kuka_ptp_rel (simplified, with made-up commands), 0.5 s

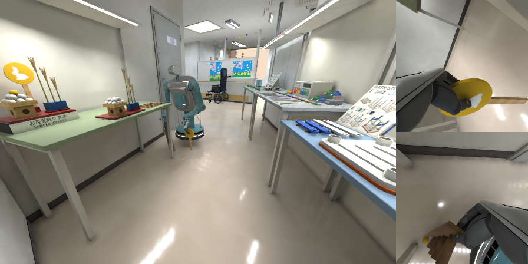R joints 1 25 -28 95 18 -50 150, 333 -172 284, 40 66 -64, -37 -52 -77, 7, tips 13 31 124, 20 52 124, 4 55 124. L joints 0 7 -17 105 -50 -66 41, 395 296 365, -14 49 -86, -96 -28 0, 3, tips 17 -34 124, 25 -51 125, 4 -54 125. Torso joints 19. Base. Camera 1714 1337 1036, -77 -53 -37, -56 83 -1

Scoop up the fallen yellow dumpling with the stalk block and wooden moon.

R: PTP_REL {A1 1.19, A2 -4.64, A3 0.18, A4 -3.98, A5 -2.42, A6 0.71, A7 1.24}
R: GRIP(0.0)
L: PTP_REL {A1 0.02, A2 0.00, A3 0.00, A4 -0.05, A5 0.02, A6 0.01, A7 0.01}
L: GRIP(0.0)
